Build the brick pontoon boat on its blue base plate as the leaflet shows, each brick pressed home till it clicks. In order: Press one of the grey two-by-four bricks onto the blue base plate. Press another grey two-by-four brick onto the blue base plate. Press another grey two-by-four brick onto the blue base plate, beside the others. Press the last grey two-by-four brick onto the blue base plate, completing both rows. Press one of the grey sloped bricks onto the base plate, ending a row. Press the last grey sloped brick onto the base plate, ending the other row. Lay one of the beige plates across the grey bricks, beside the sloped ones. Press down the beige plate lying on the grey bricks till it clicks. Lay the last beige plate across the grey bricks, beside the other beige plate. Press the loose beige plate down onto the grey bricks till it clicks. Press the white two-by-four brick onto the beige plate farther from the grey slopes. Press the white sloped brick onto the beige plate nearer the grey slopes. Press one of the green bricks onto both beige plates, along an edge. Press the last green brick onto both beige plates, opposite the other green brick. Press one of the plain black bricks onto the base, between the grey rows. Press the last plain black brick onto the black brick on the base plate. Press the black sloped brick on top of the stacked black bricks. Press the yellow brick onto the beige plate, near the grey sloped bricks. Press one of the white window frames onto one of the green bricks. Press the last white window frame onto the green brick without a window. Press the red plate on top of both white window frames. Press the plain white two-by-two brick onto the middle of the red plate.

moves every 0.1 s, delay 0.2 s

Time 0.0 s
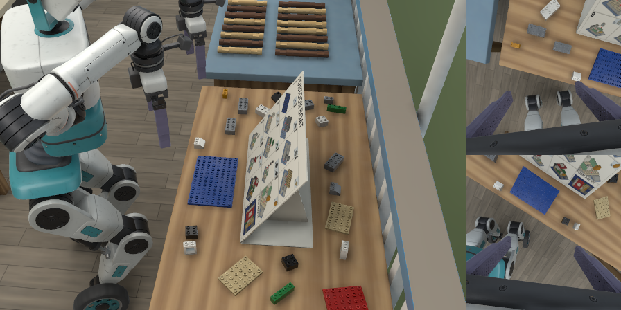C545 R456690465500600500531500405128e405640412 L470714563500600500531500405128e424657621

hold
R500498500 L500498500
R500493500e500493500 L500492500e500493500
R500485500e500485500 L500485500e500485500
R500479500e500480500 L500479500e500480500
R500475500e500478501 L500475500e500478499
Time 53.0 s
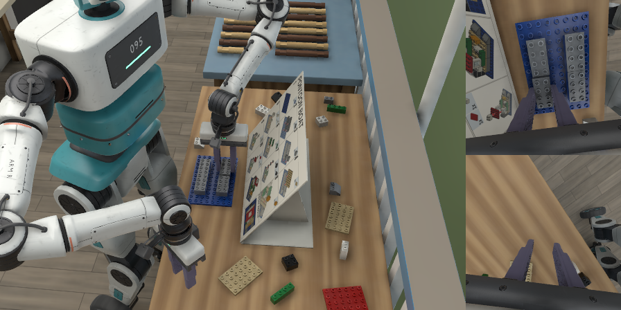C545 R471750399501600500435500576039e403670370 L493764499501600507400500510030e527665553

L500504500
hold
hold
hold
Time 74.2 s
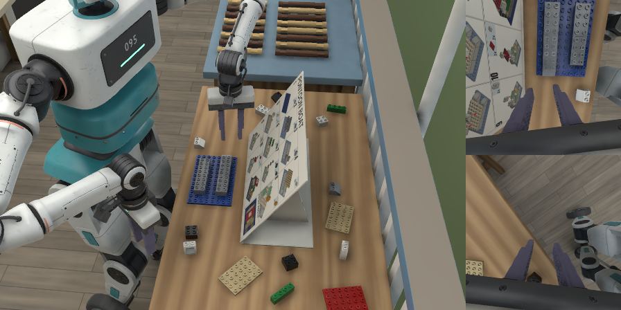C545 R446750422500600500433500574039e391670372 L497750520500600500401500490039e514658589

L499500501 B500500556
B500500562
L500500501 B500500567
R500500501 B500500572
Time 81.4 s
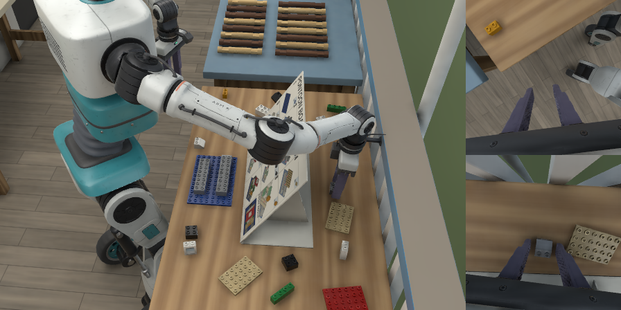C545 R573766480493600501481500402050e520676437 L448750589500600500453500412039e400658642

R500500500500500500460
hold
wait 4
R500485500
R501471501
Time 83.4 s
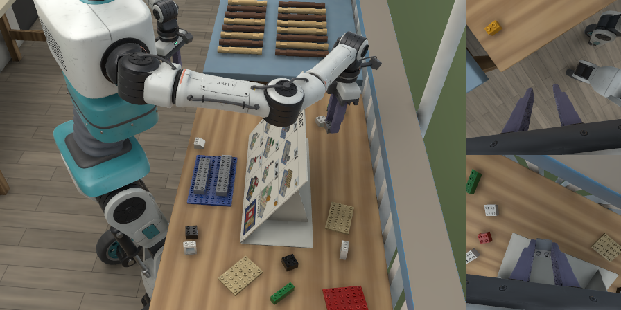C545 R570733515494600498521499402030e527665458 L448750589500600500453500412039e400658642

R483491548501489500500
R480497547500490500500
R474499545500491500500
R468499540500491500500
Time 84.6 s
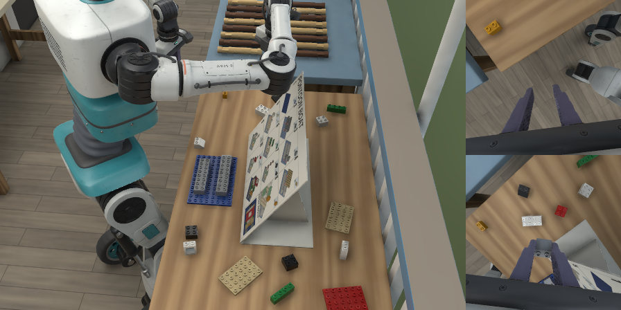C545 R526728554496600496563500422030e524665482 L448750589500600500453500412039e400658642

R464522467499486501500
R465523466499485501500
R465523466499483501500
R465523467500482501500
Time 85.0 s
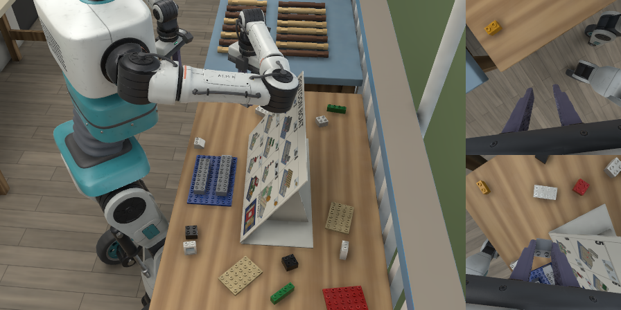C545 R508736542497600495577500436030e525671471 L448750589500600500453500412039e400658642

R466523467500481500500
R466523468499480500500
R468521470499481501500
R471519474500482501500
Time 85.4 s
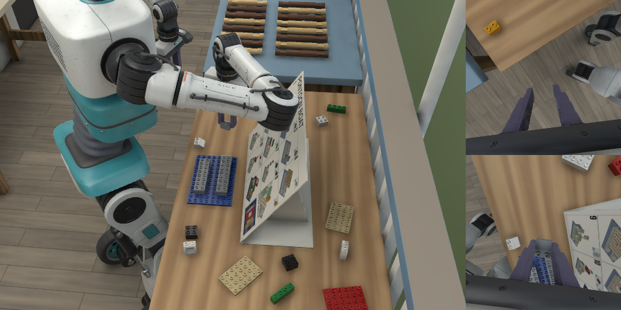C545 R493746527498600494592500460030e524676462 L448750589500600500453500412039e400658642

R477516479500485500500
R484512485500489500500
R491507492
R497503498
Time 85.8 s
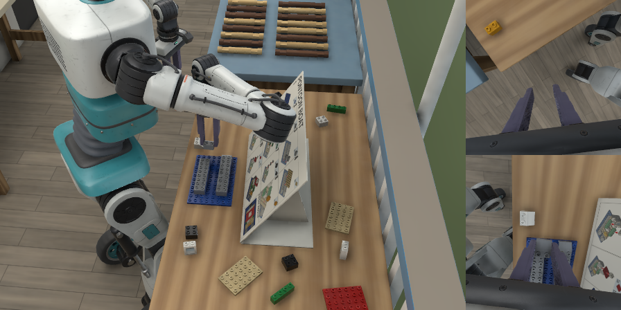C545 R480755515500600494599500486030e523681458 L448750589500600500453500412039e400658642

R500501500499500500500
hold
hold
R501510499500499500500
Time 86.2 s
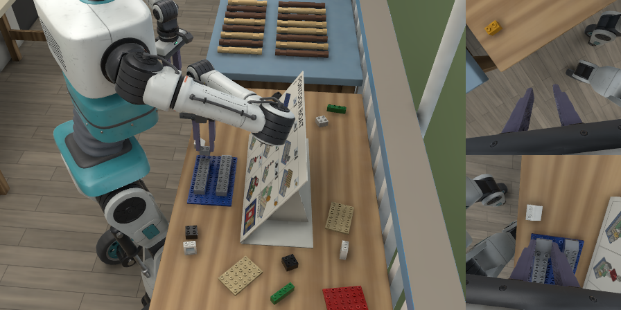C545 R478757513500600493600500490030e522682458 L448750589500600500453500412039e400658642

R501518499
R500514498
R500507498
R500505498
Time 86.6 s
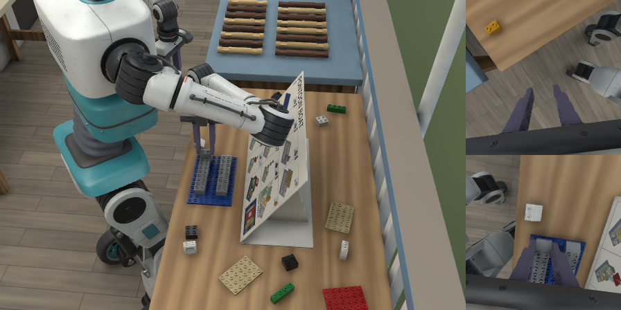C545 R478761513500600493600500491030e521683457 L448750589500600500453500412039e400658642

R500505499
R500508500
R500512500
R500511500
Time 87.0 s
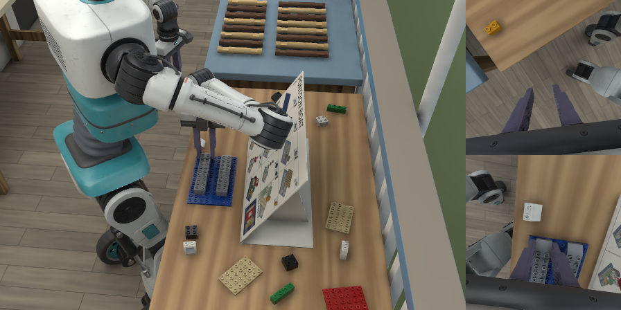C545 R478764512500600493600500491030e521684457 L448750589500600500453500412039e400658642

R500509499
R500505500
R500501500
hold
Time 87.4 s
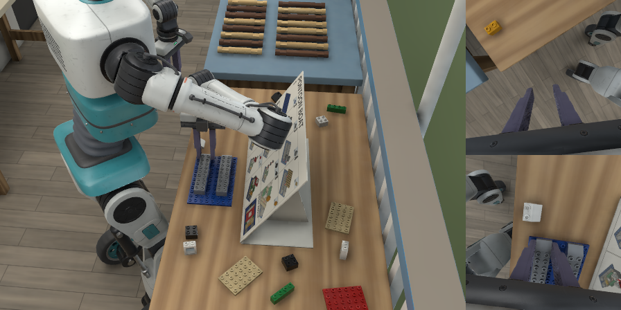C545 R478764512500600493600499492030e521685457 L447750589500600500453500412039e400658642

hold
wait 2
R500500500500500500510
R500500500500500500509
hold
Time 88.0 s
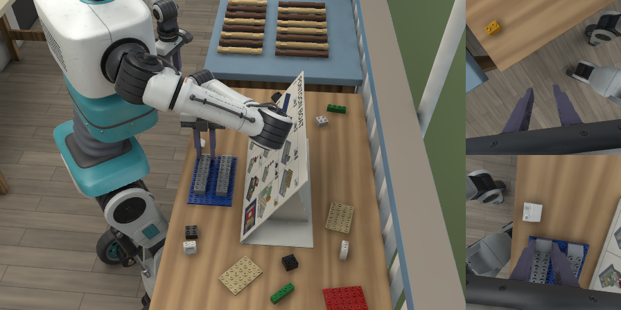C545 R478764512500600493600500492030e521685457 L448750589500600500453500412039e400658642

hold
R500494500
R500482500
R504474497500506500509
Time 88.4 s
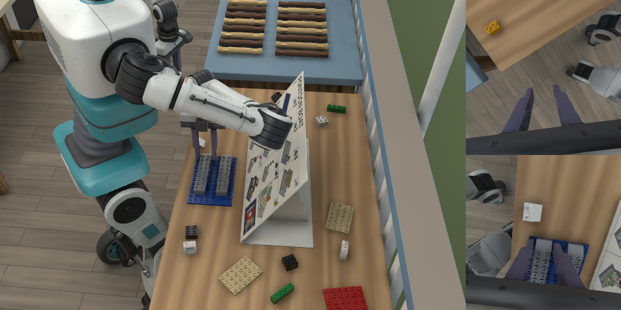C545 R478764512500600493600500492039e521685457 L448750589500600500453500412039e400658642

R511476491500517501500
R518476486500526500523
R522472482500532500500
R526468480500534500515
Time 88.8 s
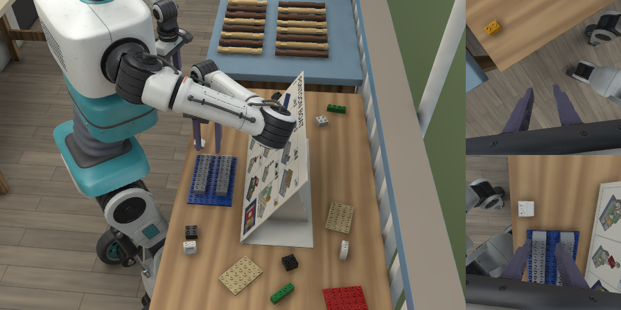C545 R481754510498600493597500474059e522680453 L448750589500600500453500412039e400658642

R529466479500534500500
R530465480501532499513
R530465480500528499500
R531465480500524499512
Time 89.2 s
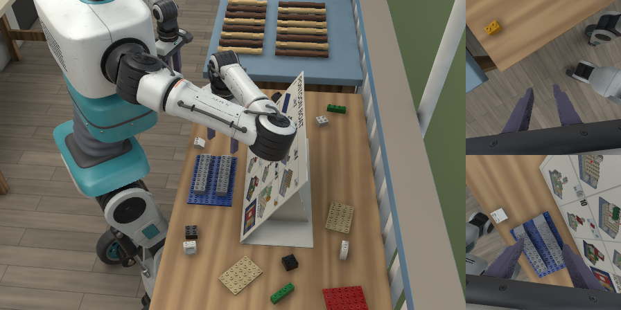C545 R493739501496600496571500430088e520670435 L448750589500600500453500412039e400658642

R533465481500521499500
R534465481500518499511
R534466481500516499500
R534467481499514499500
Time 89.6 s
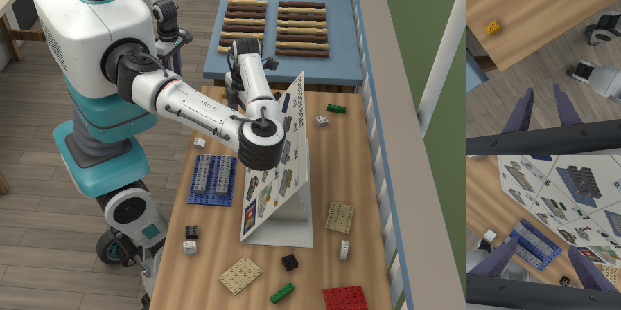C545 R507723492496600499542500409112e514661419 L448750589500600500453500412039e400658642

R535467481499511499500
R536467482500509499500
R537468482500508499500
R538471482499507499500
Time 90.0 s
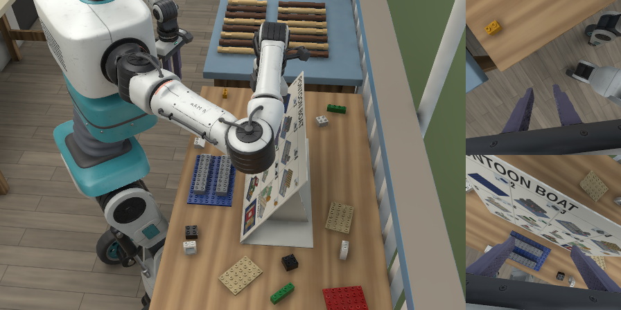C545 R523708484497600500523500403113e509655413 L448750589500600500453500412039e400658642

R540476482499506499500e502493503
R543485482500506499500
R547496481500506498500
R545511482499506498500
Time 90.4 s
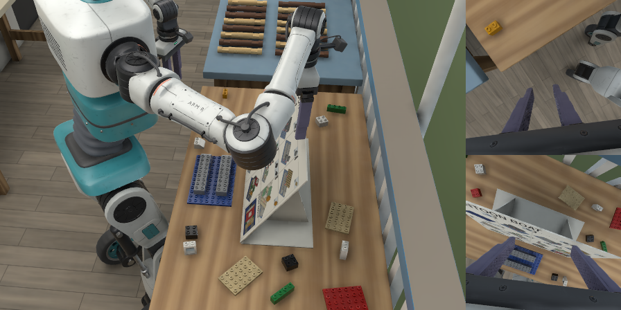C545 R540696476498600500512500401113e508653412 L448750589500600500453500412039e400658642

R538526484499505498500
R530537486499505498500
R524544487500506498500
R522548488500506498500
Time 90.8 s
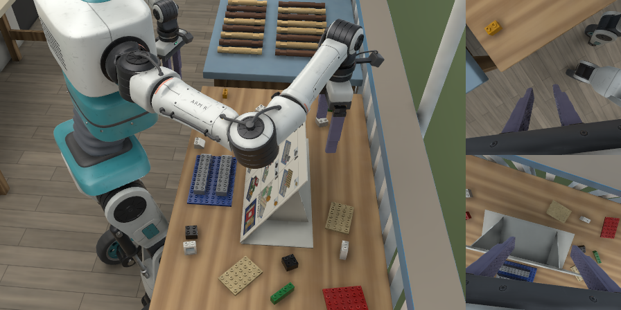C545 R558702468499600500504500400113e510653414 L448750589500600500453500412039e400658642

R521549488499507499500
R520549489499508499500
R520549489500508499500
R520548489500508499500e504510507
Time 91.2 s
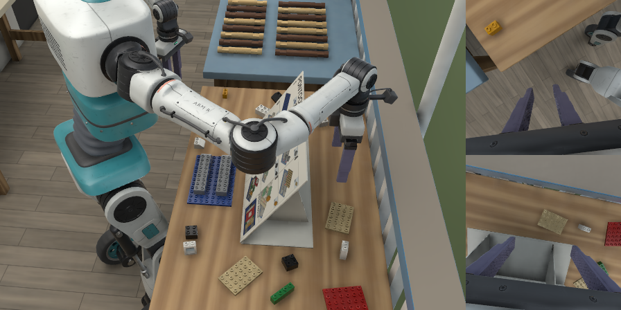C545 R567723463499600500493500400113e510658414 L448750589500600500453500412039e400658642

R519548489500509499500e508510511
R513547491500510499500
R503544493500510499500
R495537495500508499500
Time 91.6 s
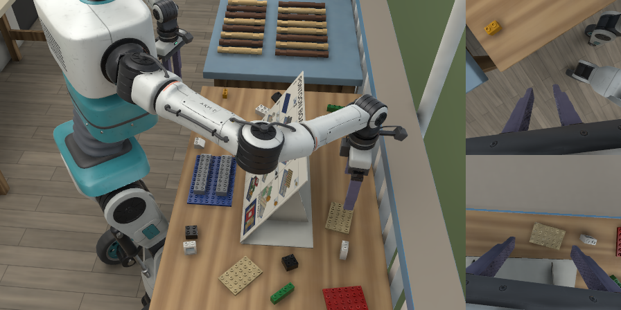C545 R576743458499600500479500402113e513662418 L448750589500600500453500412039e400658642

R490527498500506499500
R490516500
R494506499500501499500
hold
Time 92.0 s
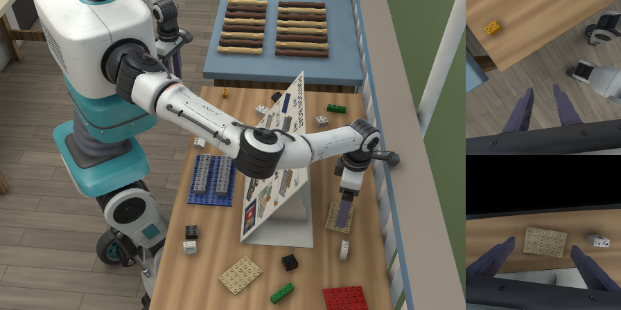C545 R573758456499600500469500405113e513667419 L448750589500600500453500412039e400658642

hold
hold
R500511500
R500520499
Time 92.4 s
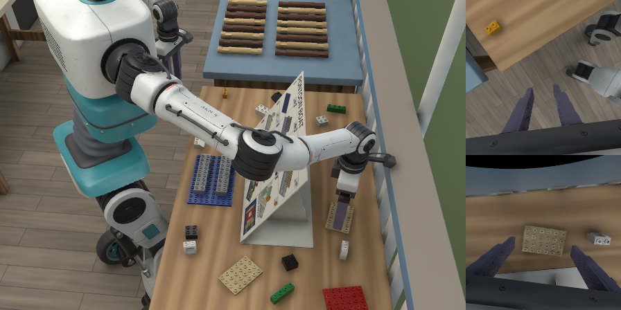C545 R572758455500600500468500405113e512667418 L448750589500600500453500412039e400658642

R500519499
R500514500
R500509500
R501504500
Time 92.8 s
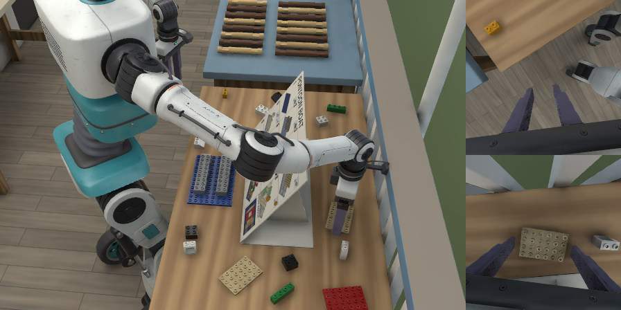C545 R572766455500600500468500405113e512669420 L448750589500600500453500412039e400658642

hold
R500501500
R500500500500500500460
R500500500500500500460
R500500500500500500460
hold
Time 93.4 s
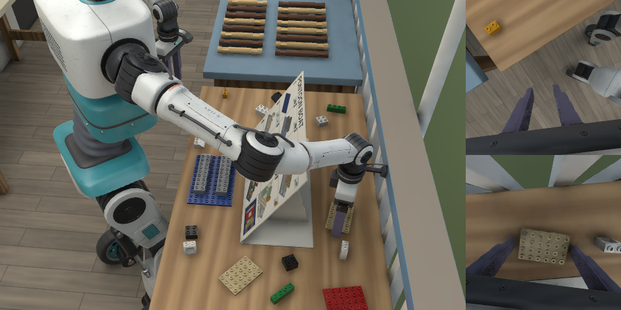C545 R573767455500600500468500405113e513670421 L448750589500600500453500412039e400658642

R500500500500500500460
R500500500500500500490
R500500500500500500490
R500500500500500500490
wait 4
R502487500
R504472500
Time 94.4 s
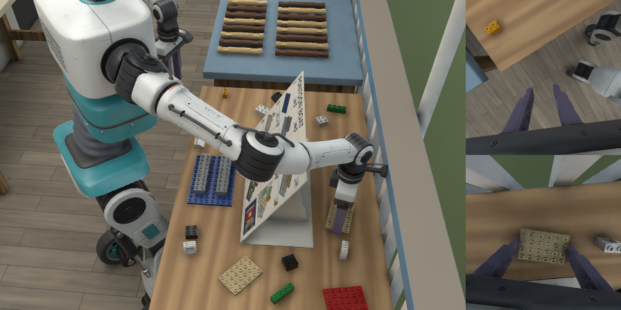C545 R573767455500600500468500405095e513670421 L448750589500600500453500412039e400658642

R506460502500498500500
R507453504
R505448505499500501500
R501447507499503501500
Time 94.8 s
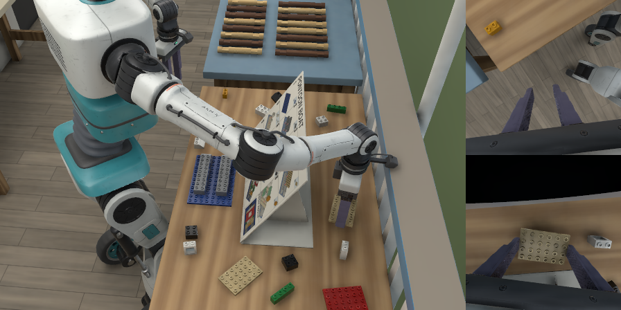C545 R574757456501600500469501405095e512667419 L448750589500600500453500412039e400658642

R498447508500506500500
R496448508500508500500
R495448509500509501500
R495448511500510501500e505486505
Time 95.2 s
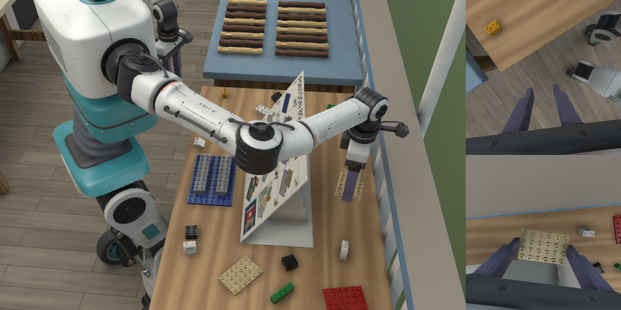C545 R575733459501600500465500406095e512661417 L448750589500600500453500412039e400658642

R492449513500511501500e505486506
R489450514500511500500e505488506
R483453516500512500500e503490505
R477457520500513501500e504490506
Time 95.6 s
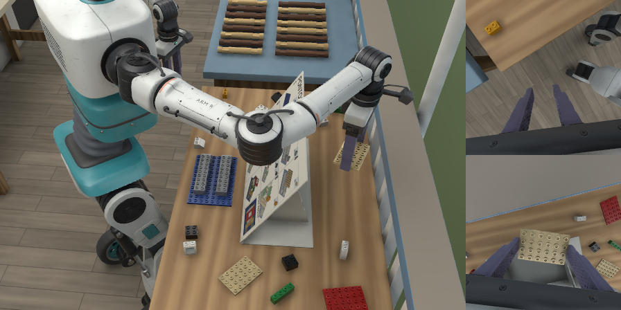C545 R572710463500600500451500413095e513655418 L448750589500600500453500412039e400658642

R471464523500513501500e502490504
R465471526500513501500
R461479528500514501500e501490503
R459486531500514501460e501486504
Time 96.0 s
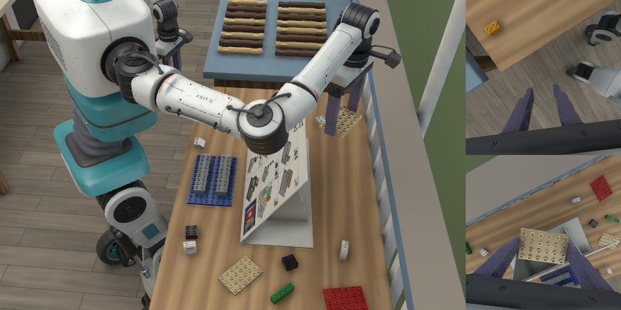C545 R563691472501600500435500424095e515650420 L448750589500600500453500412039e400658642

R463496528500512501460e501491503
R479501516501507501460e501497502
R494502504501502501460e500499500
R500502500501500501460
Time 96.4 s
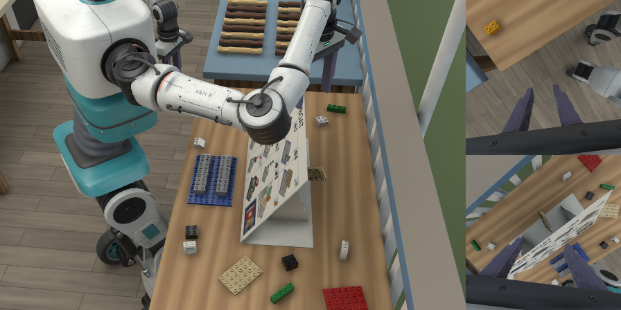C545 R546684484501600499421500439085e515646422 L447750589500600500453500412039e400658642

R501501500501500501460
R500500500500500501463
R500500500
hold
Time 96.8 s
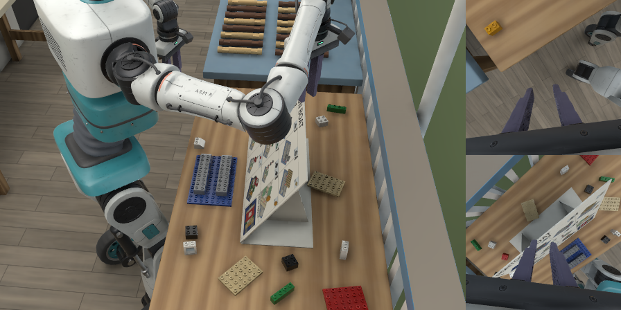C545 R544684485500600500420500440016e515646422 L448750589500600500453500412039e400658642

R502501500500500500514
R511504500500498500500
R523508499500495500540
R533516499500493500500
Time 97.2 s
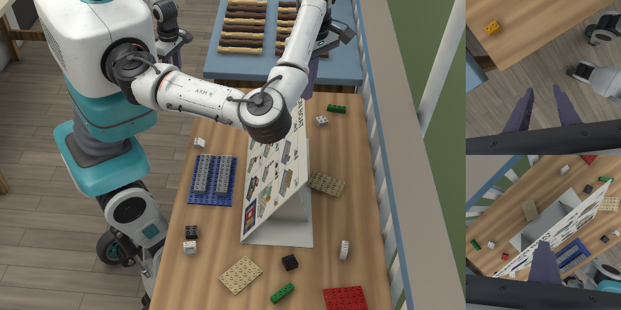C545 R544685485500600500420500440000e515646422 L448750589500600500453500412039e400658642

R539524498500491500540
R537532498501489500540
R532539498501488499540
R526544497501488499500
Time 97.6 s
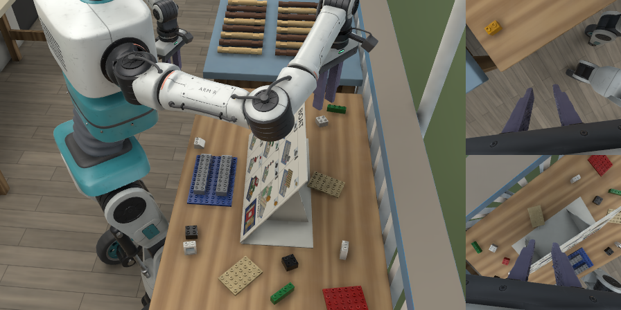C545 R558691485499600500426499432041e518647426 L448750589500600500453500412039e400658642

R521546497501489500500
R517548498501491499500
R513550498500492499500
R511550498500492500500
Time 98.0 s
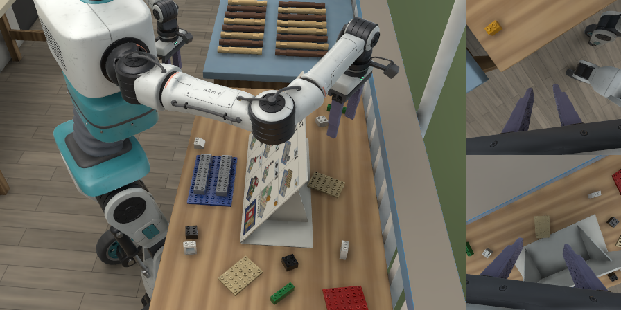C545 R570710483498600501439499420081e520653429 L448750589500600500453500412039e400658642

R509550499501493500500
R507551499501494499500e502512506
R504550500500495499500e501514507
R500546500e500517506
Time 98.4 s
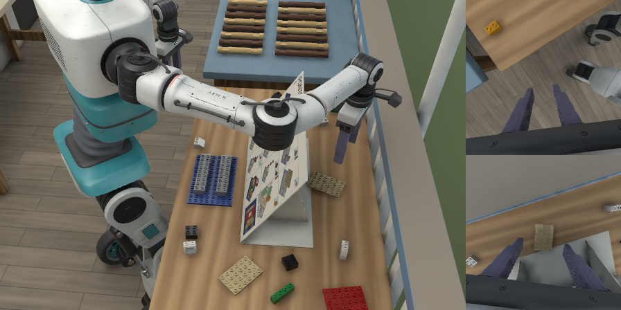C545 R575732483497600501449500414081e521660432 L448750589500600500453500412039e400658642

R497541500e499516504
R495532500e499511502
R495523501
R497512501
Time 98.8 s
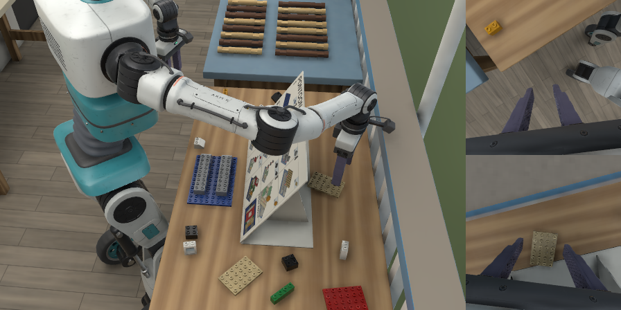C545 R575753482498600501453500412081e521667435 L448750589500600500453500412039e400658642

hold
hold
R500508498500498501500
R500517498499498501500
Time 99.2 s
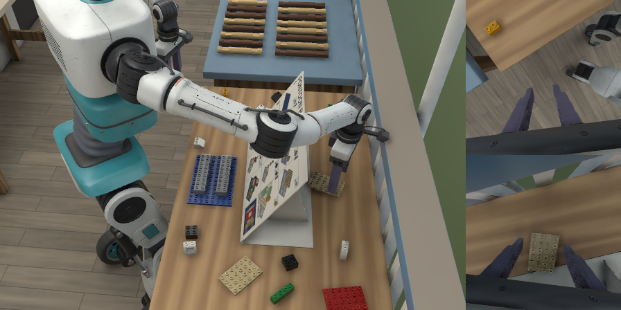C545 R574759483498600501453500412081e521669435 L448750589500600500453500412039e400658642

R500518499
R500513499
R500508499500499500500
R500505500
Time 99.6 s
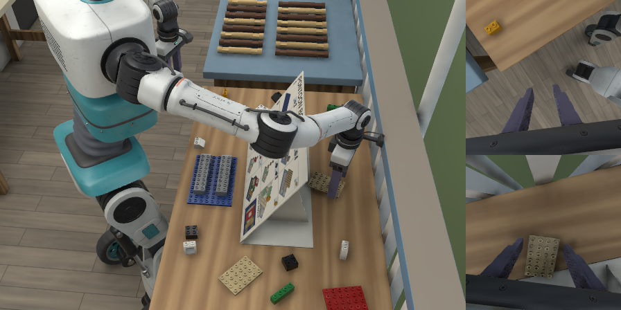C545 R574765482497600500455499411081e521672438 L448750589500600500453500412039e400658642

hold
hold
R500499500500500500460
R501499500500500500460
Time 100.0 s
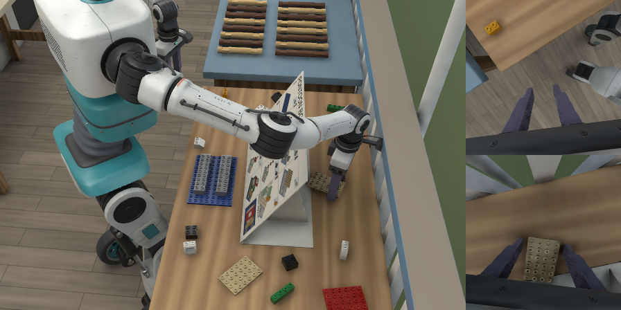C545 R574767482497600500456499410081e521673438 L448750589500600500453500412039e400658642

R501500500500500500460
R500500500
R499500500500500500460
R500500500500500500490
R500500500500500500490
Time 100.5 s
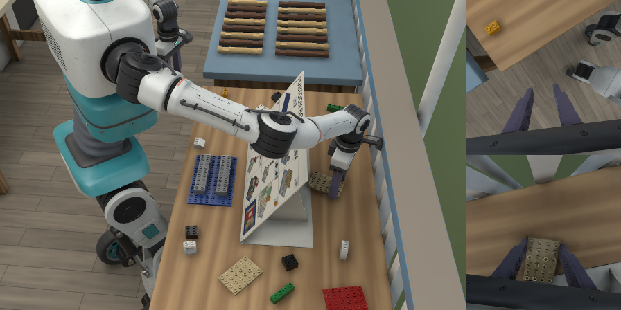C545 R574767482497600500456499410063e521673439 L448750589500600500453500412039e400658642

R500500500500500500490
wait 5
R502487500
R504472500
R507458501
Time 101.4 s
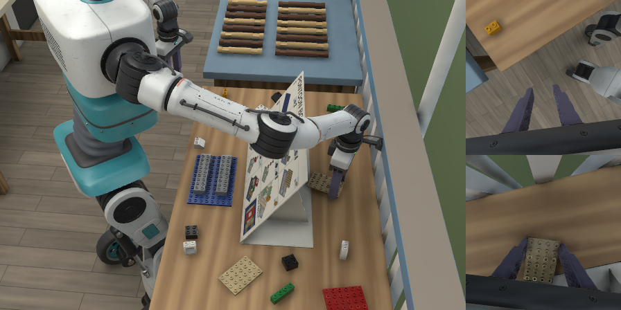C545 R574767482497600500456499410063e521673438 L448750589500600500453500412039e400658642

R509451501500500500500
R507446501
R504445501
R503445501499499500500
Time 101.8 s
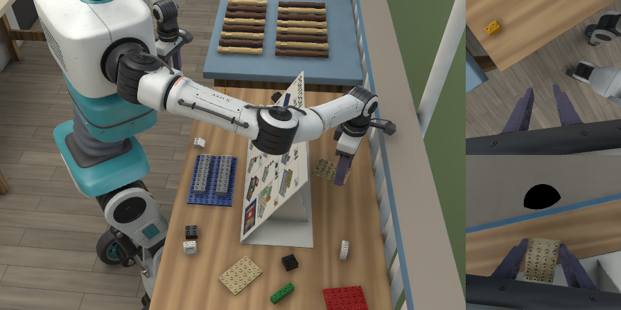C545 R577750482498600500456499410063e522666436 L448750589500600500453500412039e400658642

R503446502
R502446503500498500500
R500446503500498500500
R494446503500497500500
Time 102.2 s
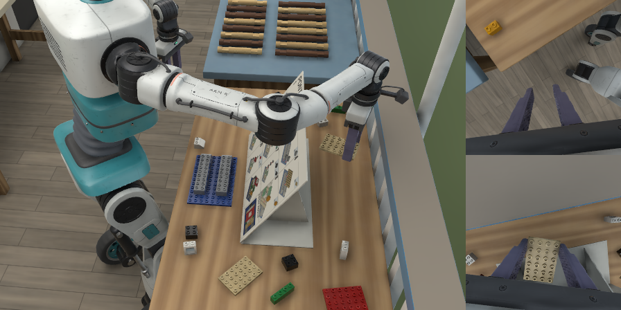C545 R578726483498600500456499410063e522658435 L448750589500600500453500412039e400658642

R487448505500496500500e499478499
R477453507499496500500
R468459508499496500500
R458472509500495501500
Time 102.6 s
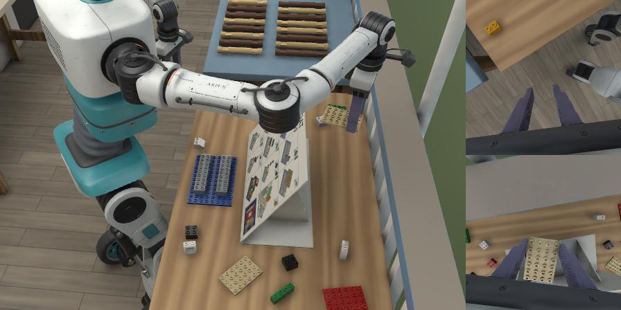C545 R576702484499600500461500408063e522649435 L448750589500600500453500412039e400658642

R451485509501495501500
R447499509501495501500
R446510509501496501500
R447518509500496501500
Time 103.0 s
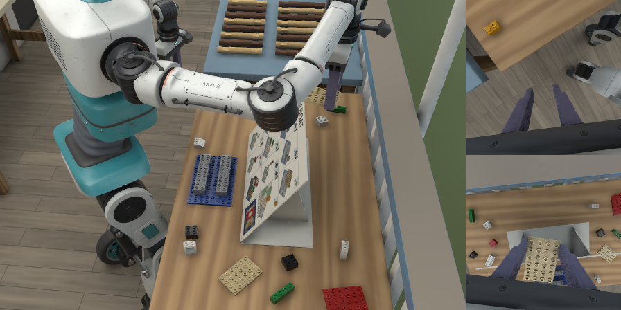C545 R558688488500600500467500406063e519646429 L448750589500600500453500412039e400658642

R449523509500495501500
R452528508500494501500
R455533508500495502500
R458537507501495502500
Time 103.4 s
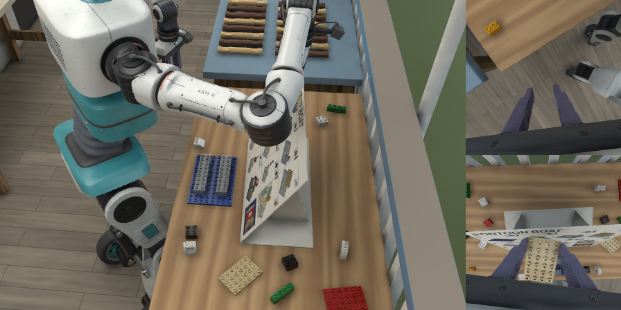C545 R535695492501600500474500403063e516648423 L448750589500600500453500412039e400658642

R460540506501495501500
R462542506500496501500e501510500
R465543506500496501500e503510504
R468544505501496501500e503512507
